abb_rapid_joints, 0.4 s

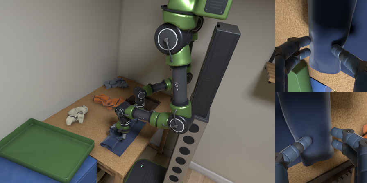R joints -47 -17 97 10 -87 53, 301 -38 63, 47 -6 -88, 88 -12 47, 33, tips 0 -25 145, 12 24 147, -12 25 147. L joints -12 -25 103 1 -89 4, 317 173 61, 46 -7 -88, -87 12 -47, 34, tips 0 26 145, 12 -25 147, -12 -25 147. Torso joints 816. Base. Camera -36 956 939, 25 -81 -52, -92 -37 13
T_ROB_R: MoveAbsJ [-46.6,-16.6,96.9,9.7,-87.5,53.3], vmax, fine, tool0;
T_ROB_R: g_MoveTo 33.2;
T_ROB_R: Set_thumb [0.0,-25.4,145.0];
T_ROB_R: Set_index [11.5,24.4,146.6];
T_ROB_R: Set_middle [-11.5,25.4,146.8];
T_ROB_L: MoveAbsJ [-11.8,-25.4,102.9,1.1,-89.3,3.8], vmax, fine, tool0;
T_ROB_L: g_MoveTo 34.2;
T_ROB_L: Set_thumb [0.0,26.1,145.4];
T_ROB_L: Set_index [11.5,-25.3,146.9];
T_ROB_L: Set_middle [-11.5,-25.2,146.9];
Set_torso [815.9];
Set_base [0.0,0.0,0.0];

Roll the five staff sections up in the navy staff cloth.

T_ROB_R: MoveAbsJ [-46.5,-16.5,96.1,9.6,-86.8,53.1], vmax, fine, tool0;
T_ROB_R: g_MoveTo 34.8;
T_ROB_R: Set_thumb [0.0,-26.7,145.7];
T_ROB_R: Set_index [11.5,24.7,146.7];
T_ROB_R: Set_middle [-11.5,24.8,146.1];
T_ROB_L: MoveAbsJ [-12.0,-25.2,102.1,1.2,-88.8,4.0], vmax, fine, tool0;
T_ROB_L: g_MoveTo 34.3;
T_ROB_L: Set_thumb [0.0,26.4,145.5];
T_ROB_L: Set_index [11.5,-25.2,146.9];
T_ROB_L: Set_middle [-11.5,-25.0,147.0];
Set_base [-0.1,0.0,0.0];
